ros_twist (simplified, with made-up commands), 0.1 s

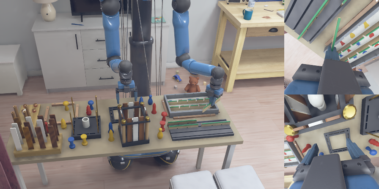R 417 -157 162, 10 2 -99, 0 -100 -2, 94. L 434 375 104, 0 0 -100, -81 -59 0, 4. Base. Camera 1804 -274 1226, -80 12 -59, 14 99 1

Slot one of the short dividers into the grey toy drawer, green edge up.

right_twist: {linear: {x: 0.000, y: 0.000, z: 0.000}, angular: {x: 0.00, y: 0.00, z: 0.00}}
right_gripper: {position: 0.094}
left_twist: {linear: {x: -0.079, y: -0.001, z: 0.000}, angular: {x: -0.01, y: 0.01, z: 0.67}}
left_gripper: {position: 0.000}
cmd_vel: {linear: {x: 0.000, y: 0.000}, angular: {z: 0.00}}
